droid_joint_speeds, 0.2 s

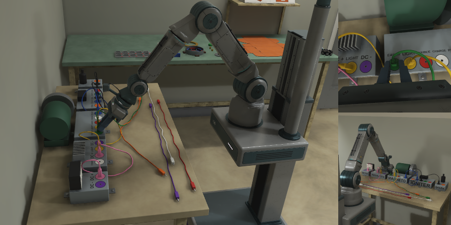R joints -9 34 -7 109 -1 -2 7, 683 25 876, 64 -2 -77, -3 -100 0, 19. Torso joints 458. Base. Camera 715 1209 1580, -22 -85 -48, -97 22 5

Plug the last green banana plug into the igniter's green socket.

[-0.03, -0.10, -0.03, 0.00, -0.06, 0.20, -0.06, 0.76, 0.000, 0.000, 0.000, 0.00]
